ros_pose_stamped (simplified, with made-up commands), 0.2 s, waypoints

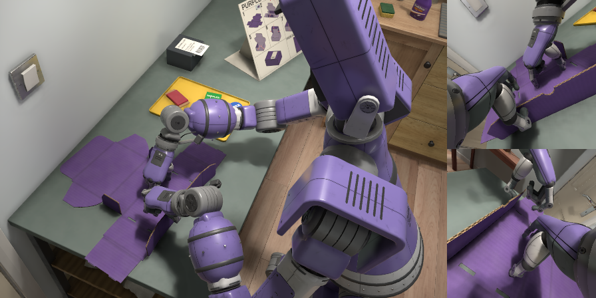R 484 -5 17, 3 0 -100, 10 100 0, 54, tips 14 -1 125, 15 93 126, 6 44 68, -10 41 60. L 440 92 58, 16 -3 -99, -97 15 -17, 30, tips 16 -16 107, 16 -78 107, 6 -44 75, -10 -41 66. Base. Camera 155 612 994, 16 -64 -75, -94 -33 8
right_pose: {position: {x: 0.4845, y: -0.0047, z: 0.0168}, orientation: {x: 0.050, y: 0.999, z: 0.002, w: 0.013}}
right_gripper: {position: 0.0543}
right_thumb: {thumb_x: 0.0138, thumb_y: -0.0006, thumb_z: 0.1248}
right_index: {index_x: 0.0150, index_y: 0.0933, index_z: 0.1258}
right_middle: {middle_x: 0.0060, middle_y: 0.0439, middle_z: 0.0681}
right_ring: {ring_x: -0.0101, ring_y: 0.0409, ring_z: 0.0603}
left_pose: {position: {x: 0.4401, y: 0.0918, z: 0.0584}, orientation: {x: -0.649, y: 0.756, z: -0.063, w: 0.054}}
left_gripper: {position: 0.0295}
left_thumb: {thumb_x: 0.0161, thumb_y: -0.0160, thumb_z: 0.1071}
left_index: {index_x: 0.0162, index_y: -0.0775, index_z: 0.1074}
left_middle: {middle_x: 0.0061, middle_y: -0.0436, middle_z: 0.0746}
left_ring: {ring_x: -0.0102, ring_y: -0.0405, ring_z: 0.0665}
base: {forward: 0.0000, left: 0.0000, turn_left: 0.000}

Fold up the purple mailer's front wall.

right_pose: {position: {x: 0.4829, y: -0.0050, z: 0.0129}, orientation: {x: 0.050, y: 0.999, z: 0.002, w: 0.011}}
right_gripper: {position: 0.0566}
right_thumb: {thumb_x: 0.0149, thumb_y: -0.0015, thumb_z: 0.1248}
right_index: {index_x: 0.0151, index_y: 0.0956, index_z: 0.1258}
right_middle: {middle_x: 0.0060, middle_y: 0.0439, middle_z: 0.0716}
right_ring: {ring_x: -0.0101, ring_y: 0.0410, ring_z: 0.0623}
left_pose: {position: {x: 0.4781, y: 0.0859, z: 0.0364}, orientation: {x: -0.649, y: 0.756, z: -0.066, w: 0.058}}
left_gripper: {position: 0.0304}
left_thumb: {thumb_x: 0.0159, thumb_y: -0.0154, thumb_z: 0.1066}
left_index: {index_x: 0.0160, index_y: -0.0783, index_z: 0.1075}
left_middle: {middle_x: 0.0061, middle_y: -0.0434, middle_z: 0.0737}
left_ring: {ring_x: -0.0102, ring_y: -0.0405, ring_z: 0.0666}
base: {forward: 0.0006, left: 0.0002, turn_left: -0.001}
